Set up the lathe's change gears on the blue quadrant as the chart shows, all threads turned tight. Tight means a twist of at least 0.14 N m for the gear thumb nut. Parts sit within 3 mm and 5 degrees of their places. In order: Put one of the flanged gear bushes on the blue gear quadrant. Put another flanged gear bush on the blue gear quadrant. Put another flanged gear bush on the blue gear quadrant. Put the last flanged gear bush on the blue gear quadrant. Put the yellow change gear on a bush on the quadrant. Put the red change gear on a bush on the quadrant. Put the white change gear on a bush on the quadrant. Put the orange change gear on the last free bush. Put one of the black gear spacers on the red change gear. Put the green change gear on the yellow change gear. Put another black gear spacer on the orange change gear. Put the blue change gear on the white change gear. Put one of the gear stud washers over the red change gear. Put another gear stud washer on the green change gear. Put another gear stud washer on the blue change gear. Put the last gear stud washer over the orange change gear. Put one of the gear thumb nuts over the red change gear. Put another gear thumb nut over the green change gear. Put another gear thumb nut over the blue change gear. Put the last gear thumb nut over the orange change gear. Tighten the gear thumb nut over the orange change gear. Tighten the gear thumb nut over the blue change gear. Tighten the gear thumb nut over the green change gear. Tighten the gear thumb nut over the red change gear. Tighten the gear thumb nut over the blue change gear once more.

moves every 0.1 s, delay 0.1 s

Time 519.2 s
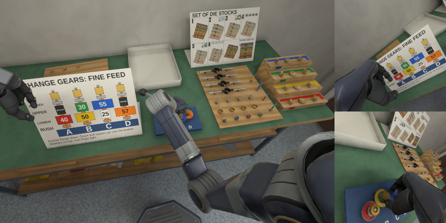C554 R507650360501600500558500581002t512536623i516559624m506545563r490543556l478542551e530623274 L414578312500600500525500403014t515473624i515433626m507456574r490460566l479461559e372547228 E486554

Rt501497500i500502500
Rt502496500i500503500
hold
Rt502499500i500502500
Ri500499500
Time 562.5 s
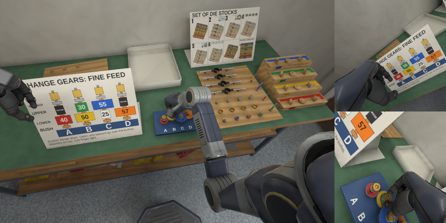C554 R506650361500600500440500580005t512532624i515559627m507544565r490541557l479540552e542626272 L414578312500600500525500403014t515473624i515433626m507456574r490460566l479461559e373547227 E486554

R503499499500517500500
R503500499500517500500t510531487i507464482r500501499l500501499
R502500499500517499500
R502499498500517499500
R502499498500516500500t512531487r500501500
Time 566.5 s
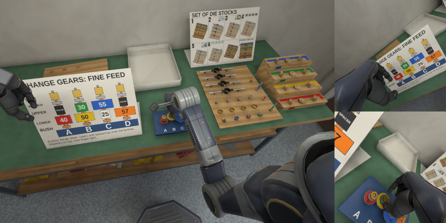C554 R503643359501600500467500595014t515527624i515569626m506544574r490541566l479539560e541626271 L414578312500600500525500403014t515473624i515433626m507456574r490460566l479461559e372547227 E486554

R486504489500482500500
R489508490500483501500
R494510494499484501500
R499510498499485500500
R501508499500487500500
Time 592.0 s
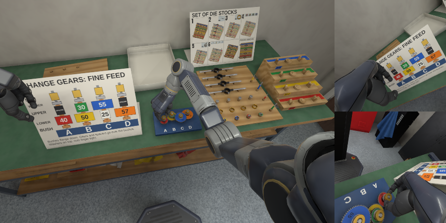C554 R496650354501600500418501442006t514531624i516561625m507544565r490541558l478541553e544611304 L414578312500600500525500403014t515473624i515433626m507456574r490460566l479461559e372547227 E486554

R501500499501550500500t502510497i501489497
R501500499500550500500m500501499r499501499
R501500499500549500500t503511497r499501499
R501500499500549500500r500502499
R501500499500550499500
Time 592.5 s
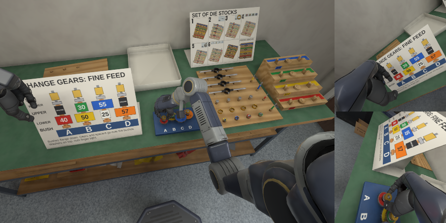C554 R496650355500600500405500533007t514531624i515561626m507545563r490542556l478542551e547623282 L414578312500600500525500403014t515473624i515433626m507456574r490460566l479461559e372547227 E486554

R501500499500550499500
R500500498501550499500
R500501498501550499500
R500501499500549499500
R500500499500549499500
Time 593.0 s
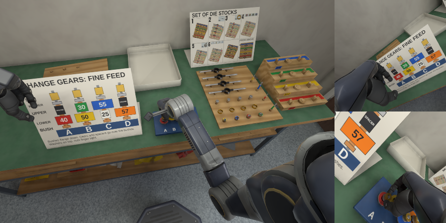C554 R497650355500600500471500596007t515531624i515561626m507545563r490543556l478542551e546626269 L414578312500600500525500403014t515473624i515433626m507456574r490460566l479461559e372547227 E486554

R500500499500550499500
R500500499500550499500
R500500499500544499500
R500500499500534499500
R500499499500519499500
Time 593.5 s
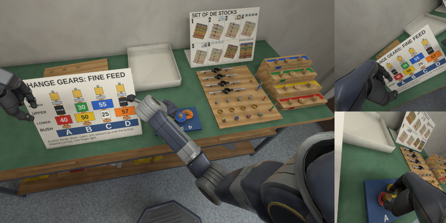C554 R497650355499600500557500582007t515531624i515561626m507545563r490543556l478542551e535623279 L414578312500600500525500403014t515473624i515433626m507456574r490460566l479461559e372547227 E486554

R500500499499507499500
hold
Rt502507498i501492497
Rt502505499i501494498
Rt500502500i500498500
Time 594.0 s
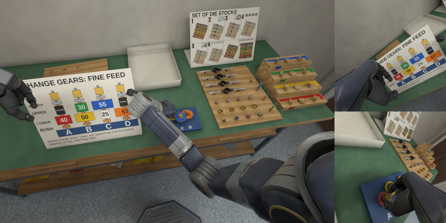C554 R496650355500600500570500571007t514531624i515561625m507545563r490543556l478542551e532621282 L414578312500600500525500403014t515473624i515433626m507456574r490460566l479461559e372547227 E486554

Rt500499500i500501500
Rt500498500i500501500
Rt501497500i500502500
Rt501496500i500503500
Rt500499500
R502499499i500503500m500500502r500499502l500499501
Rt500500501m500498504r500498504l500499504
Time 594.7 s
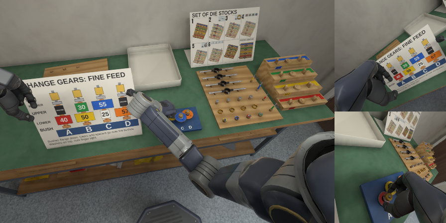C554 R496650355501600500570500571014t515527624i515565626m507545563r490543556l478542551e532621283 L414578312500600500525500403014t515473624i515433626m507456574r490460566l479461559e372547227 E486554

Rt501499500m500499507r500496505l500499503
R501500499500498500500m500500504r500498506l501499505
R501500499500486500500m500500502r500500504
R501500500500473501500m500500502r500501503l500500503
R501499500500461501500r500500502l500500502
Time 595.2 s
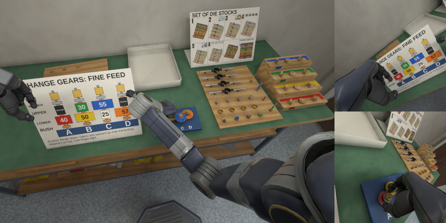C554 R496650355501600500564500577014t515526624i515568626m507544569r490540563l479540557e534622281 L414578312500600500525500403014t515473624i515433626m507456574r490460566l479461559e373547227 E486554

R501499499500454501500m500500502r500500502
R501499499500451500500m500500502
R501500499500450501500m500500502l500500501
R501500499500450501500m499500502
R501499500500450501500m499500502l501499501
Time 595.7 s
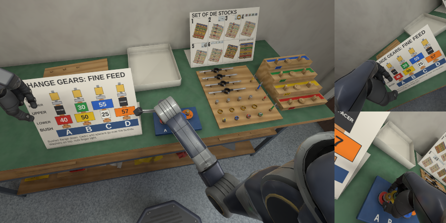C554 R496650355501600499485501599014t515526624i515568626m507543572r490541566l478540559e544626271 L414578312500600500525500403014t515473624i515433626m507456574r490460566l479461559e372547227 E486554

R501499500500450501500
R501499500500450501500
R501499499500449501500
R501499499500449501500
R500499499499449501500
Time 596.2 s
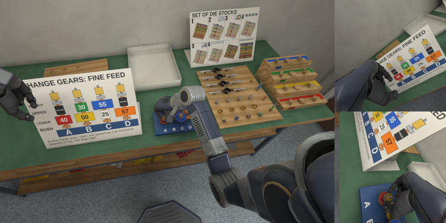C554 R496650355501600500411501546014t515526624i515568626m506543574r490540566l479539560e546624278 L414578312500600500525500403014t515473624i515433626m507456574r490460566l479461559e372547227 E486554

R500499499499449501500
R501498499499450501500
R502499499499450500500
R501499499499450500500
R501499499500450500500
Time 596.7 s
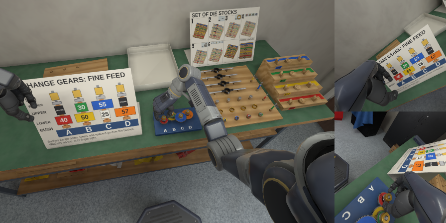C554 R496650354501600500411501454014t515526624i515568626m506543574r490540566l479539560e545614301 L414578312500600500525500403014t515473624i515433626m507456574r490460566l479461559e372547227 E486554

R501499499500450501500
R501498499500451501500
R501498499500457500500
R501499499500466500500
R502499498500481500500
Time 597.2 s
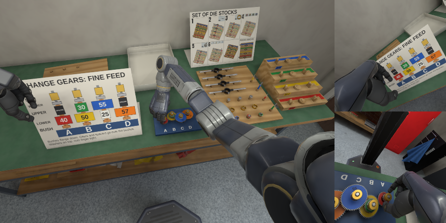C554 R496650354500600500481500402014t515526624i515568626m506543574r490540566l479539560e536596317 L414578312500600500525500403014t515473624i515433626m507456574r490460566l479461559e372547227 E486554

R502499498500494500500
R502500499
hold
hold
Rt500503500i500494499
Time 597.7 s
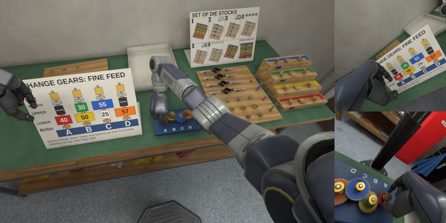C554 R496650354500600500498500400014t515526624i515568626m506543574r490540566l479539560e533593318 L414578312500600500525500403014t515473624i515433626m507456574r490460566l479461559e372547227 E486554

Rt500504500i500493499
hold
Rt499504500i500495500
Ri500501500
Rt500502499i500497499
Rt501508498i501491497m500500498r500500498l500501498
Rt501513496i502485495m500500497r500500497l500500497
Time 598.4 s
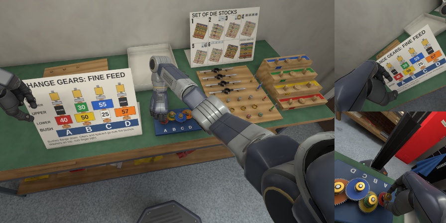C554 R496650354500600500498500400007t515530624i515562625m506543574r490540566l479539560e533593318 L414578312500600500525500403014t515473624i515433626m507456574r490460566l479461559e372547227 E486554

R501499499500502500500t502514496i503485495m500500497
R501499499500514500500t502514496i503485495m500500497r500500497l501500497
R501499499500527500500m500500497r500500497
R501499499501539500500m500500497l501501498
R501499499501547500500t502515495m500500497r500500497l500500498
